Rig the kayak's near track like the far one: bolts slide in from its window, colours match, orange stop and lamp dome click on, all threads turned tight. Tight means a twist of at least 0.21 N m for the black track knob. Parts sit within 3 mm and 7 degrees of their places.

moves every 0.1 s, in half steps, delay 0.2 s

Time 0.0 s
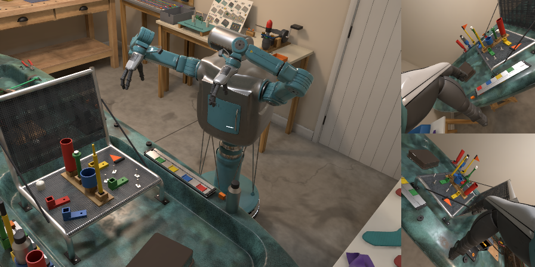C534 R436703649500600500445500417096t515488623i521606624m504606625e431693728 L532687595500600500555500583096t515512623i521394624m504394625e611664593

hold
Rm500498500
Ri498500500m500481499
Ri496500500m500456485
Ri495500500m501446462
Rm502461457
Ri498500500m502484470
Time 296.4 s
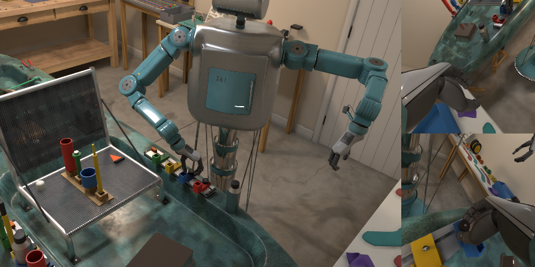C534 R507761563500600500598500478031t515523624i524569625m506569626e439694618 L642707520525595519576469558040t515481624i524426625m506426626e679646588

R500502500500500500500t500505500i499495500m500494500
Rt500505500i500495500m500495500
Rt500504500i500495500m500495500
R500500500t500504499i500498499m500498499
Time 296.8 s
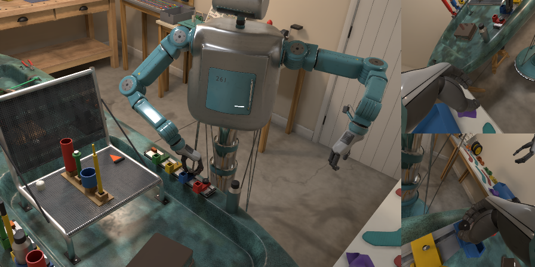C534 R507761563500600500598500479024t515526624i524566625m506565626e439694617 L642707520525595519576469558040t515481624i524426625m506426626e679646588

Rt501514496i499494498m500493497
Rt502523492i498490496m499489495
Rt503525491i498488496m499488495
R500500500500504500500t503525491i498487496m499487494
R502500499500526500500m500487495
R502500499500548500500
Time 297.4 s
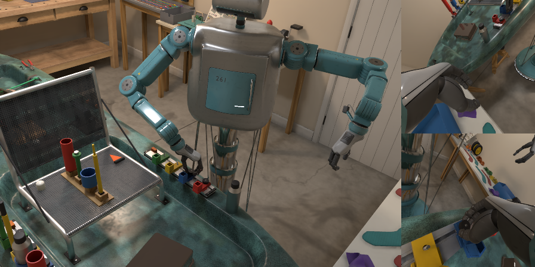C534 R507761563500600500598500479019t515529624i524564625m506563625e439694618 L642707520525595519576469558040t515481624i524426625m506426626e679646588

R500498500500558500500i498488496m500488495
R500500500500562500500e513528553
R499500498500562500500
R499500498498562501500
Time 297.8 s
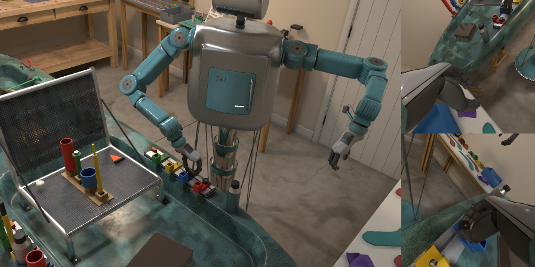C534 R507761563500600501585500447019t514529624i524563625m506563625e439696624 L642707520525595519576469558040t515481624i524426625m506426626e679646588

R499500498498562501500
R499498498500558500500t507525491
R497500499500538500500
R499500498
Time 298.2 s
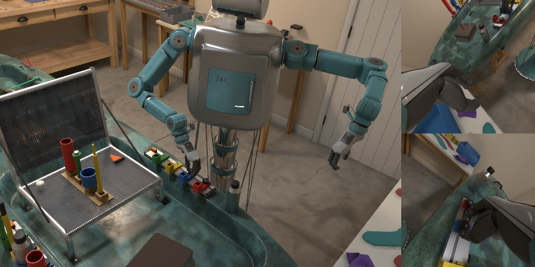C534 R508761563500600500553500415019t511529624i524563625m506564625e445704635 L642707520525595519576469558040t515481624i524426625m506426626e679646588

Rt510525491m499487494
hold
Rt508519494i498491497m500490496
R499498498501496502500t502507498i499497499m500497499
R500500500501488502500t499500500i500501500m500501500
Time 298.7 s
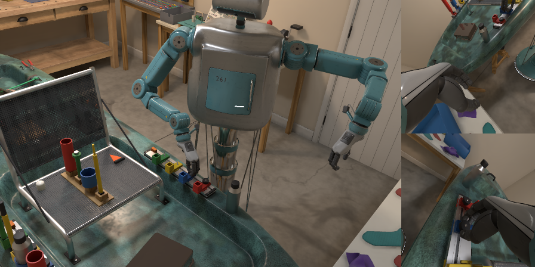C534 R507761563500600500544500410019t512529624i525563625m506563625e449707639 L642707520525595519576469558040t515481624i524426625m506426626e679646588

R500500500500462500500t499499500i500501500m500502500
R500500500500436500500t500499500i500502500m500502500
R499500503500424500500t500498500i500502500m500502500
R498500501500422500500t500497500i500504500m500503500
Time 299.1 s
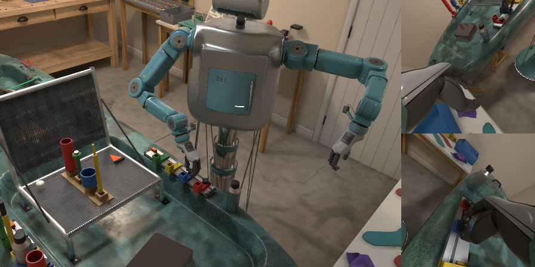C534 R507761563500600500561500420023t511527624i525565625m506565625e446705636 L642707520525595519576469558040t515481624i524426625m506426626e679646588

R500500500502422499500i500503500m500503500
R501500502502428499500t501498500
R501500502501454497500t503499500i499501500
Rt503500500
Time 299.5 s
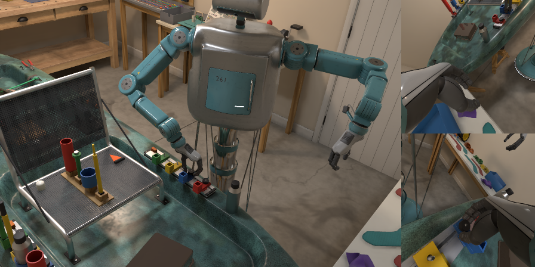C534 R507761563499600500594501466029t511524624i525568625m506569625e438695621 L642707520525595519576469558040t515481624i524426625m506426626e679646588

R500500500500496500500t503500500
Rt502503500i500498500m500497500
Rt501504500i500496500m500495500
Ri500496500m500495500
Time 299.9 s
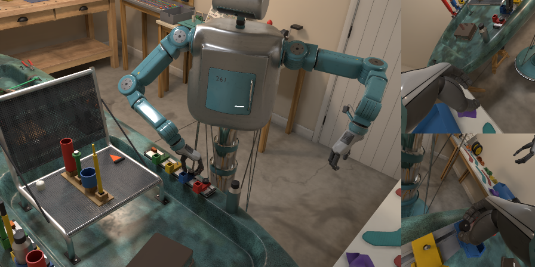C534 R507761563500600500598500479029t514524624i524569625m506568625e438693617 L642707520525595519576469558040t515481624i524426625m506426626e679646588

R501500502t501503500i500496500m500495500
Rt500499500i500496500m500500499
Rt501504499i499499499m500497498
Rt502514496i499495498m500493497
